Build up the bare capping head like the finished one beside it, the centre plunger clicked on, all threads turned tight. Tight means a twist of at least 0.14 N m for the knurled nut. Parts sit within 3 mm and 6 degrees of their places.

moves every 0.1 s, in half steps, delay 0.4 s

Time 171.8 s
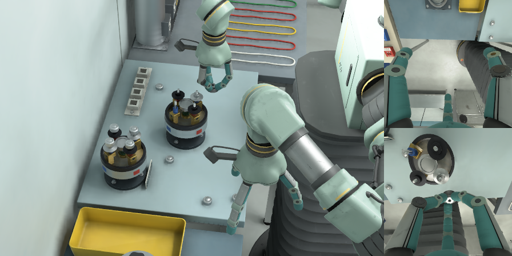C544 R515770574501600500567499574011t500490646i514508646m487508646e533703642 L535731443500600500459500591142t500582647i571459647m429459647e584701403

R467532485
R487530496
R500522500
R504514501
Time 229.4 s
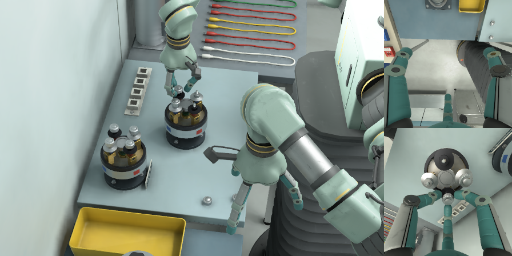C544 R494774575500600500400500496029t500477647i519511646m481511647e531696633 L535731443500600500459500591142t500582647i571459647m429459647e584702403

R501498503500596500500t500506497i492495496m508495496
R501498503500632500500t500511494i486492492m514492492e496524505
R502498501500646500500t500514493i482490490m516490490
R502498501499650502500i483491490m515490491
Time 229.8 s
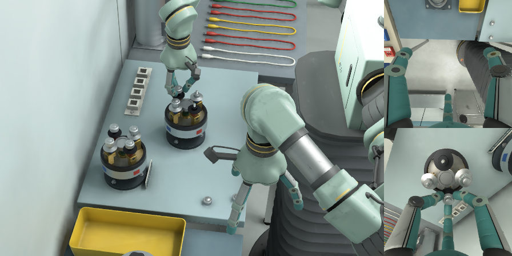C544 R494774575500600500400500500020t500483648i517510648m484509647e531696633 L535731443500600500459500591142t500582647i571459647m429459647e584702403

R501498503499650502500
R503498503500652500500
R503496503500652500500i483492491
R503498503500652500500
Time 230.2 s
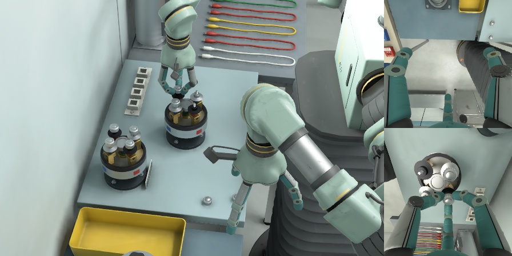C544 R494774575501600500423500564018t500484647i516509647m486509646e530699634 L535731443500600500459500591142t500582647i571459647m429459647e584701403

R501498503500652500500
R502498501500652500500
R504498501500652500500
R504496501502650501500
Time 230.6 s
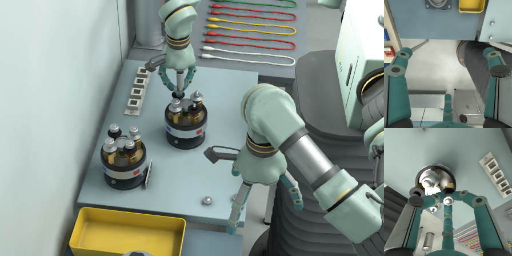C544 R494774575500600500496500600018t500484647i516509646m486509646e530702635 L535731443500600500459500591142t500582647i571459647m429459647e584701403

R503498503500650500500
R503498503500650500500
R503498503500652500500
R504498501500652500500
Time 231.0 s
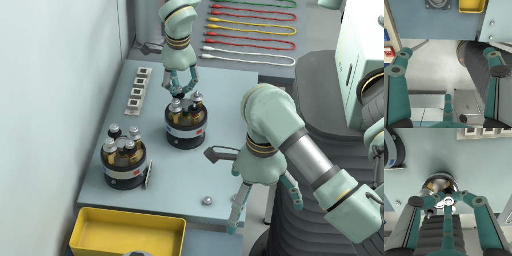C544 R494774575500600500572500570018t500484647i515509646m486508646e530706635 L535731443500600500459500591142t500582647i571459647m429459647e584701403

R504498501500652500500
R502498501500652500500e495540496
R502498501500652500500
R502498501501652498500
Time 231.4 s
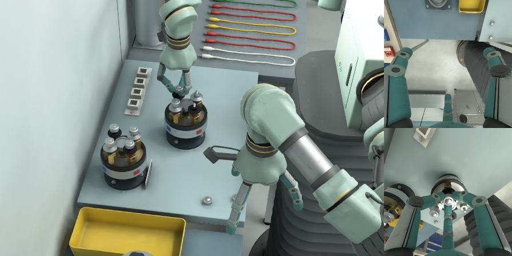C544 R494775575500600500600500504018t500484647i515509646m486508646e530710636 L535731443500600500459500591142t500582647i571459647m429459647e584701403

R503498503500650500500
R503498503500650500500
R504498501500650500500
R504498501500652500500
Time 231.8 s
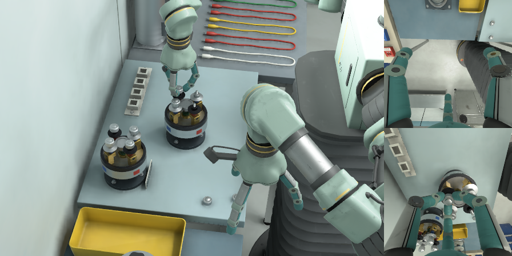C544 R494775575500600500561500421018t500484647i515509646m486508646e530715636 L535731443500600500459500591142t500582647i571459647m429459647e584701403

R502498501500644500500
R502498501500606500500
hold
hold
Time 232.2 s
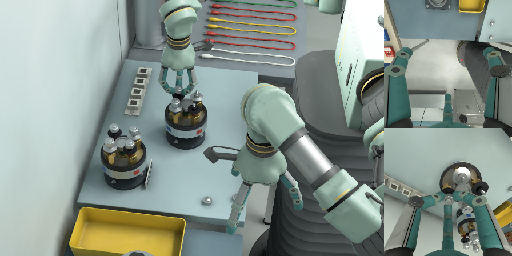C544 R494775575500600500482500402018t500484647i515509646m486508646e530721636 L535731443500600500459500591142t500582647i571459647m429459647e584701403

hold
hold
hold
Rt500507497i492495496m508495496
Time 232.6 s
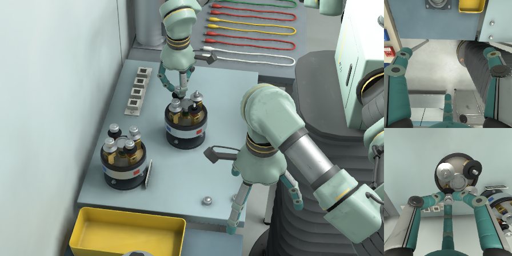C544 R494775575500600500433500426018t500484647i515509646m485508646e530726635 L535731443500600500459500591142t500582647i571459647m429459647e584701403

R503496503500490500500t500499500i499500500m501500500
R503496503500452500500t500498500i501501500m499501500
R503498503500406500500t500497500i502501500m498501500
R501498503500370500500t500497500i503502500m497502500
R501498503498354499500t500497500i503501500
R501496503498350499500
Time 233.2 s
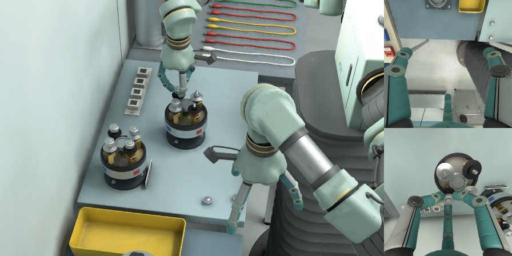C544 R494775575500600500433500426019t500483647i516509647m485509646e530726635 L535731443500600500459500591142t500582647i571459647m429459647e584701403

R503496503498350499500t500498500i501500500
R504496501499350502500
R504496501499350502500
R502498501499348502500m499500500
